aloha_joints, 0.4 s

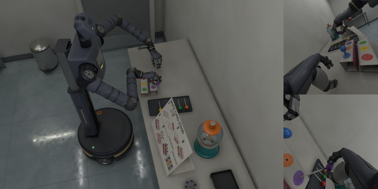R joints 55 13 -96 107 -17 -97 69, 512 22 908, 57 -28 -77, 81 33 48, 21, tips 15 30 124, 24 65 125, 6 66 125, -10 43 56, -22 42 51. L joints 44 67 -76 88 -30 31 93, 500 272 833, 11 -38 -92, -58 72 -37, 42, tips 15 -18 124, 23 -76 125, 7 -75 125, -10 -40 66, -21 -39 59. Torso joints 727. Base. Camera 539 -1342 2453, -7 63 -78, 100 4 -6
[0.773, 1.171, -1.330, 1.543, -0.518, 0.539, 1.626, 0.44, 0.015, -0.018, 0.124, 0.023, -0.076, 0.125, 0.007, -0.075, 0.125, -0.010, -0.040, 0.066, -0.021, -0.039, 0.059, 0.966, 0.230, -1.674, 1.868, -0.290, -1.688, 1.201, 0.21, 0.015, 0.030, 0.124, 0.024, 0.065, 0.125, 0.006, 0.066, 0.125, -0.010, 0.043, 0.056, -0.022, 0.042, 0.051, 0.727, 0.000, 0.000, 0.000]

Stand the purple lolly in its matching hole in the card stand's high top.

[0.773, 1.170, -1.330, 1.543, -0.518, 0.539, 1.626, 0.44, 0.015, -0.018, 0.124, 0.023, -0.077, 0.125, 0.007, -0.075, 0.125, -0.010, -0.040, 0.066, -0.021, -0.039, 0.059, 0.946, 0.133, -1.785, 1.801, -0.481, -1.814, 1.128, 0.06, 0.015, 0.041, 0.121, 0.023, 0.059, 0.123, 0.006, 0.059, 0.123, -0.010, 0.043, 0.056, -0.021, 0.041, 0.051, 0.727, 0.000, 0.000, 0.000]
